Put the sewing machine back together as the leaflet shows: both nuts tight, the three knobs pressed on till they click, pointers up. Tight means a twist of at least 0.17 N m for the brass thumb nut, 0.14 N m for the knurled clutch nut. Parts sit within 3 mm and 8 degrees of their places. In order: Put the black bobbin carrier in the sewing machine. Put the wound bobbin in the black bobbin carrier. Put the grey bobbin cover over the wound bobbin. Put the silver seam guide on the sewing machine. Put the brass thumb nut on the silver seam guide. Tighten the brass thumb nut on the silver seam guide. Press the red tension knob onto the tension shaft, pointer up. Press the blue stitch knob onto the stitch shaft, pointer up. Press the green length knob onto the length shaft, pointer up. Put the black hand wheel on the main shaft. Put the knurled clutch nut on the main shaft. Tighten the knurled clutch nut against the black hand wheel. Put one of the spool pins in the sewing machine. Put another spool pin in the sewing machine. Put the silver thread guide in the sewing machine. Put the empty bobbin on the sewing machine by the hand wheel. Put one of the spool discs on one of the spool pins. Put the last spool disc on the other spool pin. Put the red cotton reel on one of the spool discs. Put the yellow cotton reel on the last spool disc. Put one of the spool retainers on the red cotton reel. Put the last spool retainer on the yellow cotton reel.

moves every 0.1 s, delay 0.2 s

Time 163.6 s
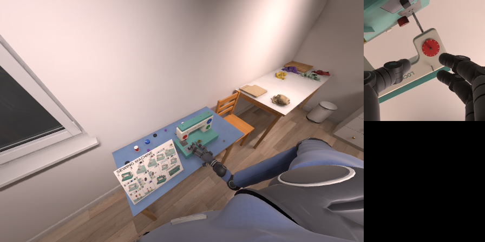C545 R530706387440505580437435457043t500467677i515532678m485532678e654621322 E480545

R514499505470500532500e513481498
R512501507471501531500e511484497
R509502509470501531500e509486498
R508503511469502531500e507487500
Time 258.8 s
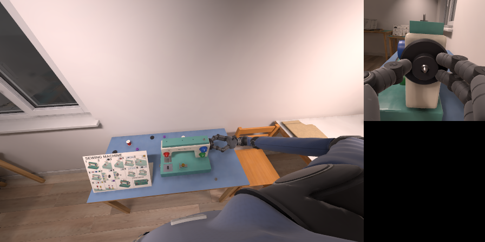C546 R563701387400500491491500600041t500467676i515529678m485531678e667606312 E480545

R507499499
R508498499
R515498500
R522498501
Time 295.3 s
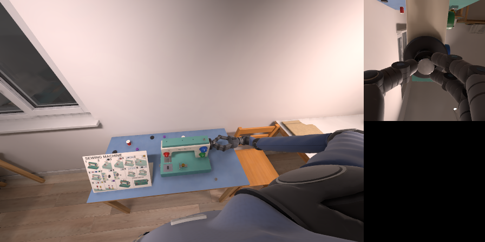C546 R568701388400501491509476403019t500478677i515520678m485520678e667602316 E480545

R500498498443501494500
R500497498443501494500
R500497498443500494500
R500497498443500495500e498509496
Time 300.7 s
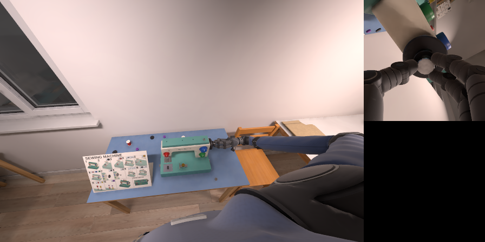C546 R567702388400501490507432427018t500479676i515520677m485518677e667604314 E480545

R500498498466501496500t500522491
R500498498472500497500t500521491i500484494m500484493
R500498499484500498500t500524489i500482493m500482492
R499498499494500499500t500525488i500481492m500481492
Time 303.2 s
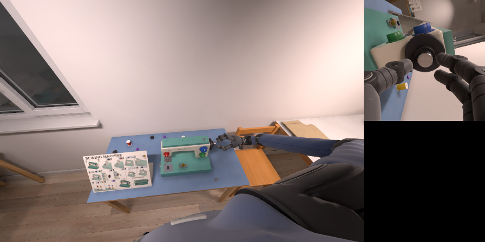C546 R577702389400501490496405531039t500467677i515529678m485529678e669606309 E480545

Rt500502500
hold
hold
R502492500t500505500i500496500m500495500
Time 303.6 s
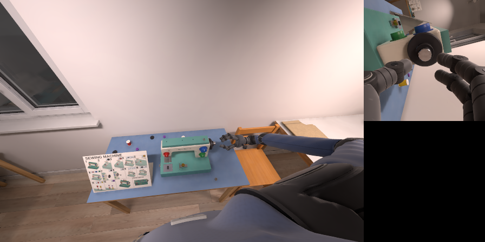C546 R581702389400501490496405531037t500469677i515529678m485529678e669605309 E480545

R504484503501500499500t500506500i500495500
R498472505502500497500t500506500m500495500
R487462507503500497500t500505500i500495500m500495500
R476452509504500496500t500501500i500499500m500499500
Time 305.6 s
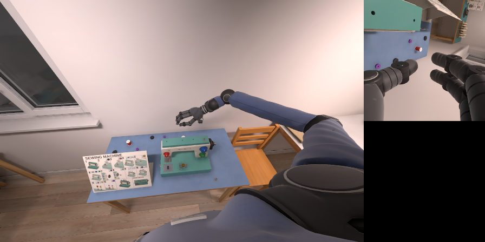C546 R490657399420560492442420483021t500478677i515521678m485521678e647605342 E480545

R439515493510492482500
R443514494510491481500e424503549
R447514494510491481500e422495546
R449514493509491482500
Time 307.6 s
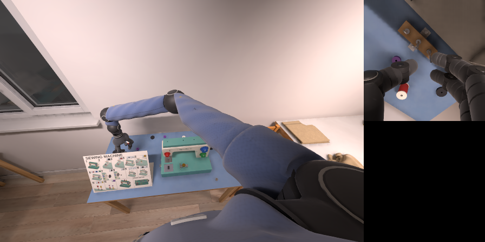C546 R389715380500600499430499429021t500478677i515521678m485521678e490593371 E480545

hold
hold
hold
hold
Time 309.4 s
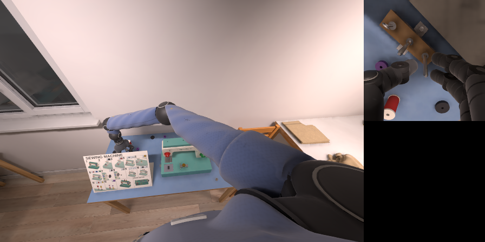C546 R387735381500600499430500428021t500478677i515521678m485521678e483604362 E480545

R500503499
hold
hold
hold
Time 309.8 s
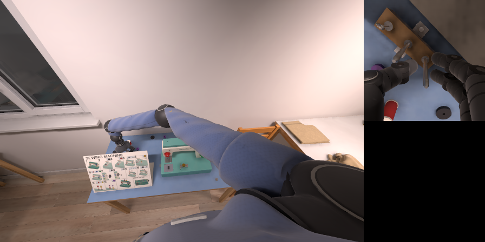C546 R386738381500600500430500428021t500478677i515521678m485521678e482605361 E480545

Rt500505500i500494499
hold
Rt500505500i500494499
Rt500506499i500494498
Rt500506499i500494498
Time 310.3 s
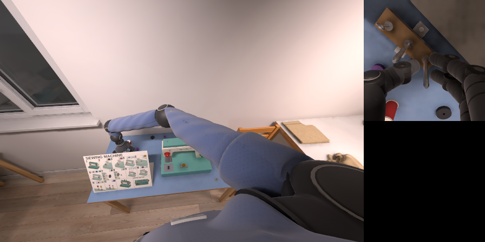C546 R386737381500600500430500428013t500482677i515515678m485521678e482605361 E480545

Rt500506499i500494499
Ri500495499
Rt500503500i500495499
Rt500504499i500494498
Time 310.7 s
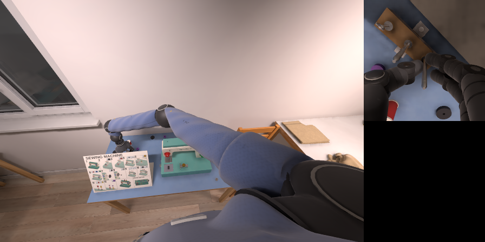C546 R386737381500600500430500428004t500488676i515510676m485521678e482605361 E480545

Rt500505499i500494498
Rt500506498i500493497
Ri500493497
hold
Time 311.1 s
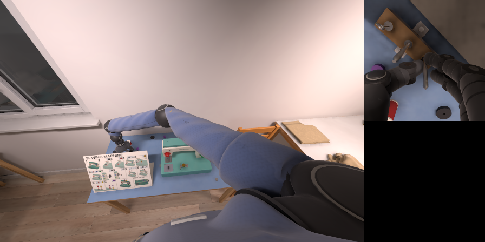C546 R386737381500600500430500428002t500490676i515508676m485521678e482605361 E480545

R499498498
hold
R499496498
R500493498
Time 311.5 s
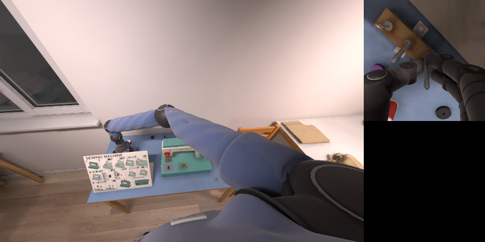C546 R386737381500600500430500428002t500490676i515508676m485521678e482605361 E480545

R500491499
R500490499
R500488499
R500486499
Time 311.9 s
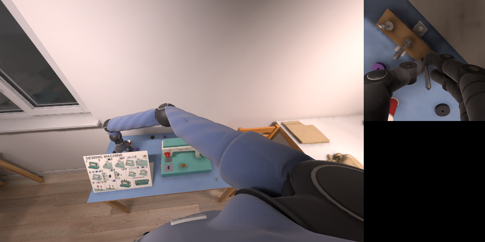C546 R386734381500600500430500428002t500490676i515508676m485521678e483604362 E480545

R500486499
R500487498
R500489499
R500491499
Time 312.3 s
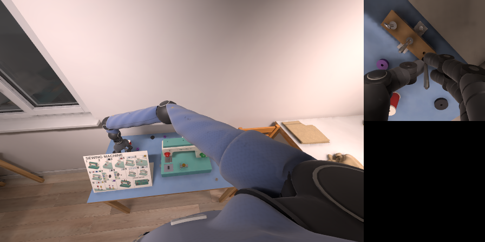C546 R386729381500600500430500428002t500490676i515508676m485521678e484601365 E480545

hold
hold
hold
R500487498e498490503
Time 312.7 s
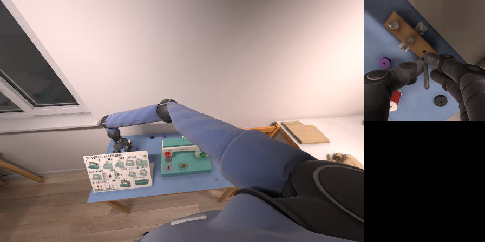C546 R386727381500600500430500428002t500490676i515508676m485521678e485600365 E480545

R501474499e501484507
R503459500
R506450500
R512441501
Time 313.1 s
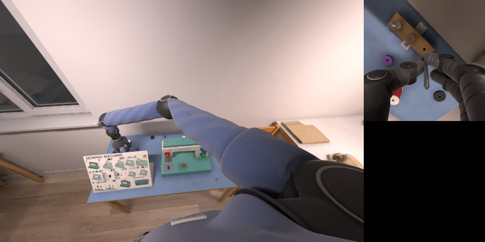C546 R387718381500600500430500428002t500490676i515508676m485521678e487594369 E480545

R519437501
R529439502
R538444503e536465523
R546453504e538451523
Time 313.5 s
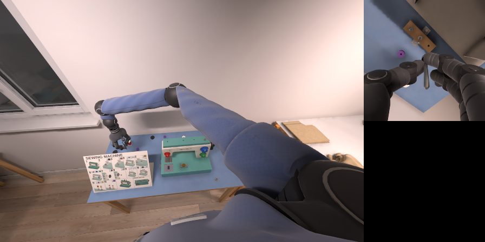C546 R395692381499600501430500428002t500490676i515508676m485521678e499581378 E480545

R552459503e541441521
R556464502e545440518
R558468502498500498500e548455514
R560471502e555473512
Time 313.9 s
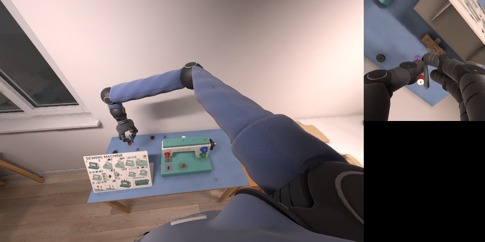C546 R415675383499600501430500428002t500490676i515508676m485521678e518558388 E480545

R561471502498500499500e560481509
R564474502e562483506
R564475501e564483503
R564475501
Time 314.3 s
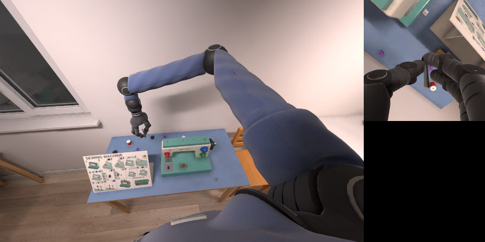C546 R442662384499600500430500428002t500490676i515508676m485521678e544546392 E480545

R564477501
R562481502e558474492
R560487503498500498500e554473490
R560495502e552473487
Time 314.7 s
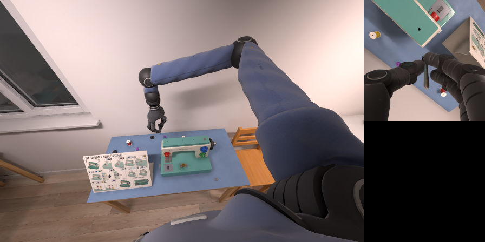C546 R468653385499600500430499428002t500490676i515508676m485521678e571538390 E480545

R564505501e556484485
R566511501e561498483
R566514500e563508481
R560516499e555513481
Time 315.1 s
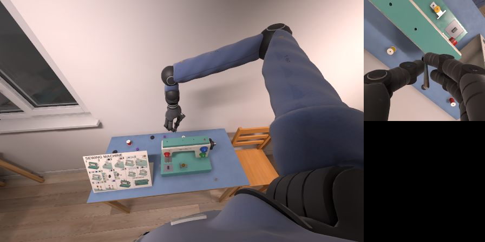C546 R496655386500600498430499428002t500490676i515508676m485521678e596531384 E480545

R550517498e548513482
R535517499
R521517498
R509512499
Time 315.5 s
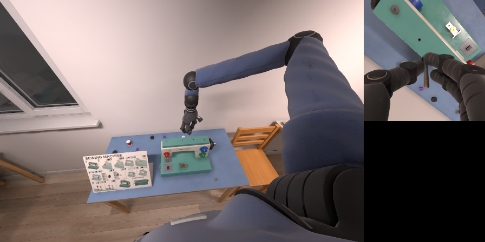C546 R517662386500600498430499428002t500490676i515508676m485521678e614536376 E480545

hold
hold
R500498498
hold
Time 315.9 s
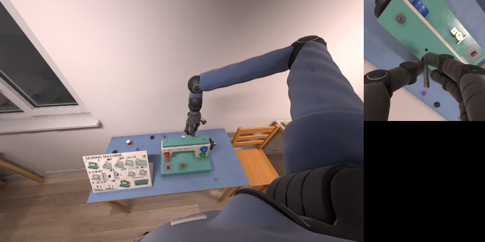C546 R520666386501600498430499428002t500490676i515508676m485521678e617538376 E480545

hold
hold
R498498499
hold
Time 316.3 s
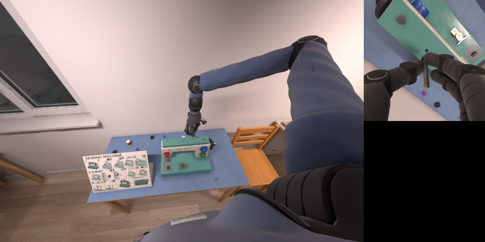C546 R520666386501600498430499428002t500490676i515508676m485521678e617538376 E480545

hold
hold
R500502495501500501500
R501506493
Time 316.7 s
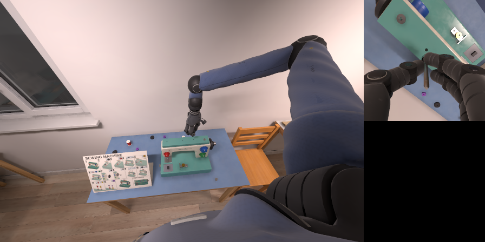C546 R520666386501600498430499428002t500490676i515508676m485521678e617538376 E480545

R502508494501500501500
R501507497
R500505498
R499503498
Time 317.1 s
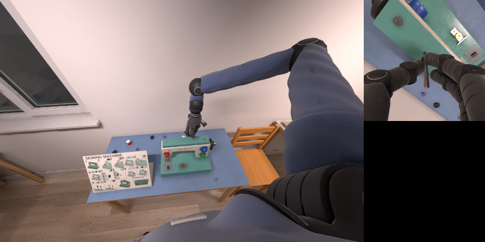C546 R521669385499600499430499428002t500490676i515508676m485521678e618540375 E480545

R499503498
R499502499
R499502499
R499502499
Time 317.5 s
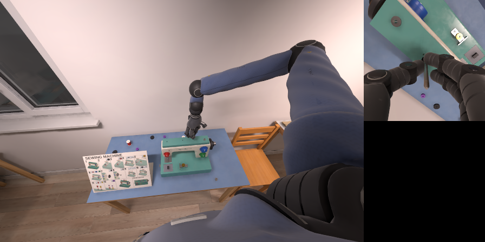C546 R521671385500600499430499428002t500490676i515508676m485521678e618541376 E480545

hold
hold
hold
R500502498
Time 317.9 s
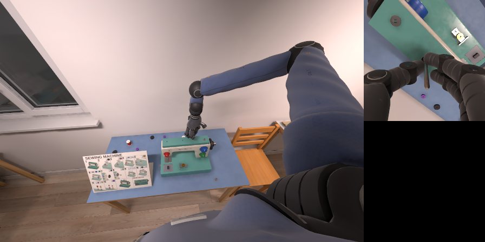C546 R521672385499600499430499428002t500490676i515508676m485521678e618542376 E480545

R500507498e498502501
R499508498e499503501
R499506499
R499504498
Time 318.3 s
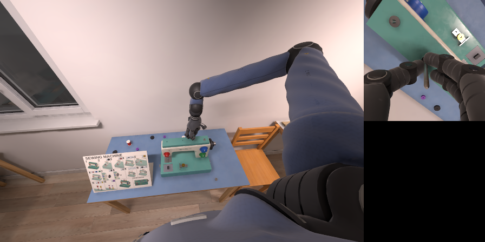C546 R520675385499600499430499428002t500490676i515508676m485521678e617543376 E480545

hold
hold
hold
R499499499t500500499i500499500
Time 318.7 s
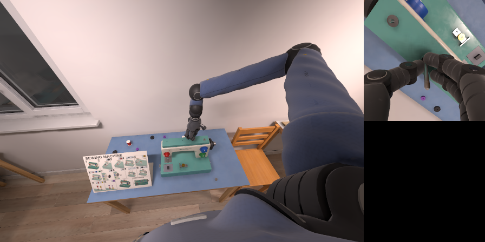C546 R521676385499600499430499428002t500490676i515508676m485521678e617544376 E480545

Rt500499500i500499500
R499498498t500499500i500501500m500502500
Rt500498500i500503500m500503500
Rt500497500i500504500m500505500
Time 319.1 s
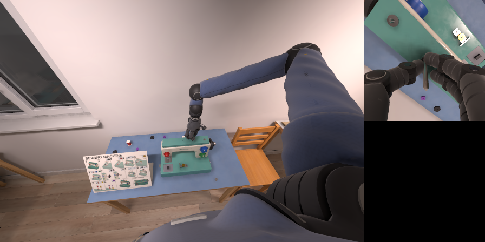C546 R521676385499600499430499428004t500489676i515509676m485521678e617543376 E480545

R500497499t500488500i500510500m500508500
R500487499t500486500i500513501m500507500
R499474498t500489500m500503500
R499461498t500495500i500507501m500498500
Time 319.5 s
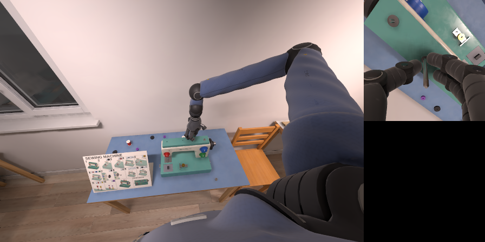C546 R521674385499600499430499428022t500479676i515517676m485529678e617543376 E480545

R499455499i500503501m500495500e507478493
R500458499e506477493
R499465499
R499479499
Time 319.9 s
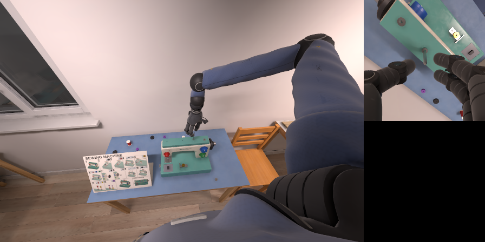C546 R521657385499600500430499428028t500474676i515524678m485526678e620534373 E480545

hold
R500499499500500499500
hold
R498497498t500504500i500496500m500496500
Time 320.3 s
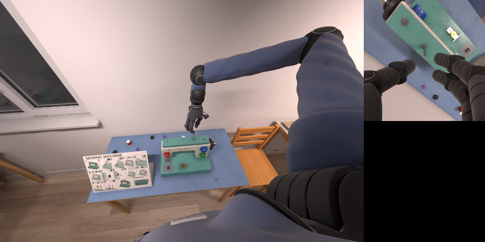C546 R521652385499600500430499428028t500474676i515524678m485525678e621531372 E480545

R494489498500499500500t500502500i500499500m500499500
R488480499500498500500t500505499i500496499m500496499e494488501
R474476500500495500500t500501500i500499500m500499500e476472506
R459477501500492500500t500503499i500497499m500497499e461469512
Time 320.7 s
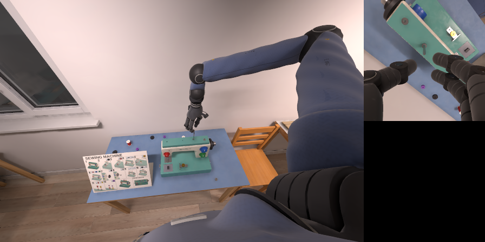C546 R518648385499600500431499427023t500477676i515522678m485522678e619528373 E480545

R444482502500487499500t500500501i500499501m500499501e449477518
R437491501500482500500t500502500i500499500m500499500e441489520
R435504499500477500500t500498501i500501501m500501501e438498520
R437514497500474500500t500499500m500500501e437505519
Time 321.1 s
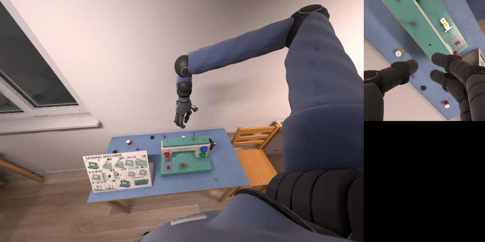C546 R497641386500600500446500416020t500479676i515520678m485521678e596517380 E480545

R440524497501473501500m500500501e439513517
R442529499501474501500m500499500e441516514
R446531500501477501500e444520511
R449530501501481501500m500500499e451526509
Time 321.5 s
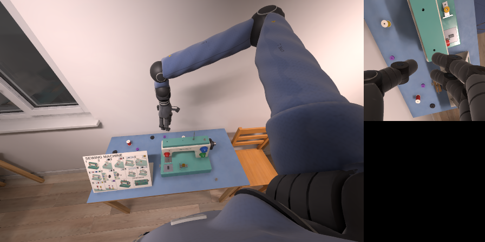C546 R471651386501600499483500402021t500478676i515521678m485521679e568520387 E480545

R449531502501483501500e451531507
R447534502501484501500e447530504
R446537500501485501500e446529501
R447539499501487501500e446530498
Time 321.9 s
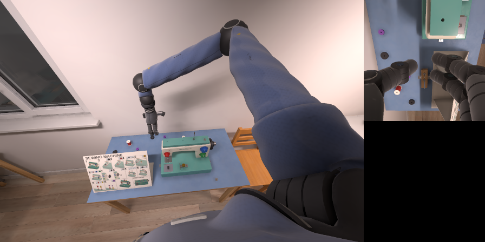C546 R448665387501600499510499400021t500478676i515521678m485521678e544531390 E480545

R449542496501489501500e446532495
R450542494501490501500e447532492
R451544491501490501500
R454545490501491501500
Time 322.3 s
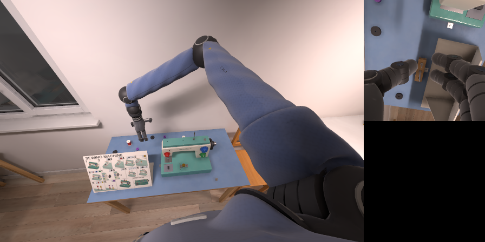C546 R426683386501600499528499404021t500478676i515521678m485521678e519543388 E480545

R455546488501493501500
R457547488502494501500
R462545488502494501500e457535479
R469540490501496501500
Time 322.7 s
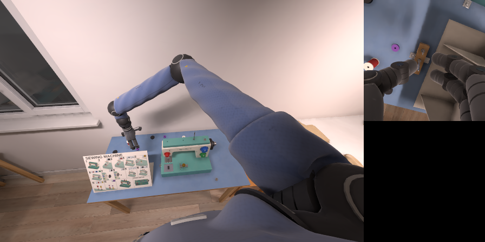C546 R407703382501600499539499408021t500478676i515521678m485521678e497559380 E480545

R478531493501497501500
R488525495
R495514498
R500505499
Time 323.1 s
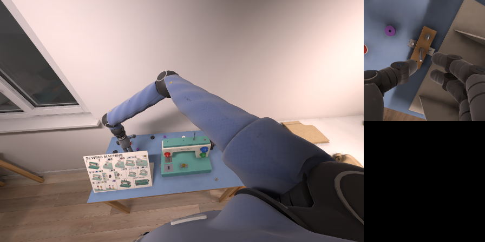C546 R397718379501600499544499410021t500478676i515521678m485521678e486571374 E480545

R501500500501500501500
hold
hold
hold
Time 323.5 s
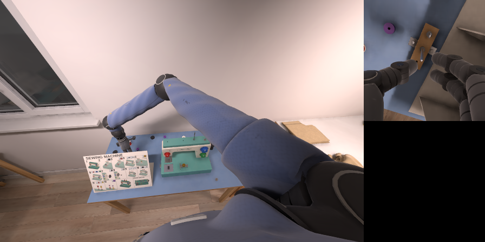C546 R396719379500600500544500410021t500478676i515521678m485521678e485572373 E480545

R501499499
hold
R501499499
hold
hold
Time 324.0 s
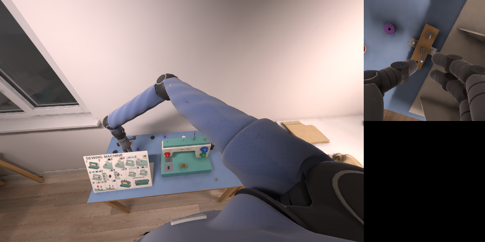C546 R397720379500600500544500410021t500478676i515521678m485521678e486572374 E480545

R497506501
R495514502
R496524501
R498529501
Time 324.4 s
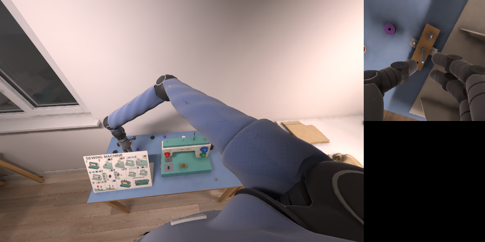C546 R396723379500600500544500410021t500478676i515521678m485521678e484575372 E480545

R499528499
R500522499
R501515499e501522495
R500508499e503519497
